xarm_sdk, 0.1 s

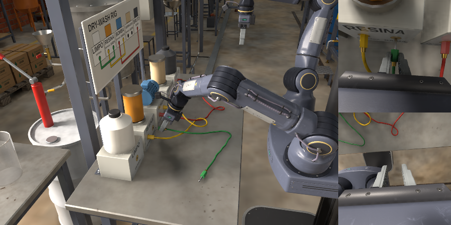R 319 -310 1215, 2 1 -100, 0 -100 -1, 32. L 636 -10 902, 47 -1 -88, -2 -100 0, 16. Base. Camera 329 1026 1623, 22 -83 -51, -97 -23 -5
right.set_servo_cartesian([318.5, -310.4, 1214.9, -179.7, -1.4, -0.1])
right.set_gripper_position(248)
left.set_servo_cartesian([636.0, -9.7, 901.9, -179.9, -27.9, -1.1])
left.set_gripper_position(125)
base.move(0.0, 0.0, 0.0)

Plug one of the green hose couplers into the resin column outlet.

right.set_servo_cartesian([318.7, -310.6, 1214.8, -179.7, -1.4, -0.1])
left.set_servo_cartesian([649.9, -10.2, 902.2, -180.1, -28.0, -1.2])
left.set_gripper_position(0)
